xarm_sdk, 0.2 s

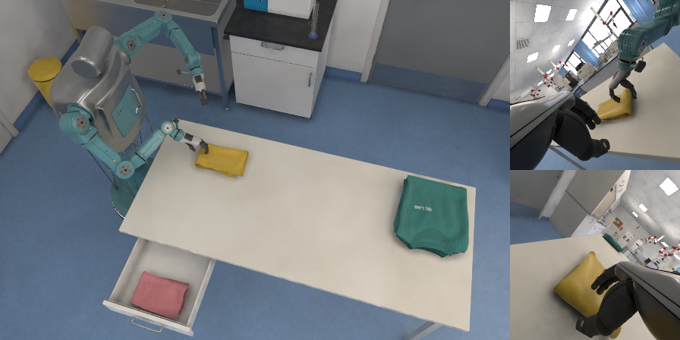R 477 8 863, 21 1 -98, 98 3 21, 56, tips 15 11 124, 21 82 125, 4 82 125. L 426 231 978, 21 -27 -94, -58 74 -34, 30, tips 15 -25 124, 21 -70 125, 4 -70 125. Base. Camera 1161 -1072 2678, -18 49 -85, 96 29 -3
right.set_servo_cartesian([476.9, 7.9, 862.6, 167.7, -0.2, 92.0])
right.set_gripper_position(494)
right.move_thumb(14.9, 11.2, 124.2)
right.move_index(21.1, 81.6, 124.8)
right.move_middle(4.2, 82.3, 125.2)
left.set_servo_cartesian([425.6, 230.9, 978.3, -160.1, 0.2, -142.0])
left.set_gripper_position(266)
left.move_thumb(15.3, -24.6, 123.9)
left.move_index(20.8, -69.6, 125.3)
left.move_middle(4.3, -69.7, 125.3)
base.move(0.0, 0.0, 0.0)

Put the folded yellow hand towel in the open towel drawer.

right.set_servo_cartesian([476.9, 7.9, 851.6, 167.7, -0.2, 92.0])
right.set_gripper_position(497)
right.move_thumb(14.9, 11.0, 124.2)
right.move_index(21.0, 81.8, 124.8)
right.move_middle(4.2, 82.7, 125.1)
left.set_servo_cartesian([425.6, 231.0, 978.3, -160.1, 0.2, -142.0])
left.set_gripper_position(265)
left.move_thumb(15.5, -24.7, 123.9)
left.move_index(20.8, -69.6, 125.2)
left.move_middle(4.4, -69.6, 124.5)
base.move(-0.2, 0.0, 0.0)
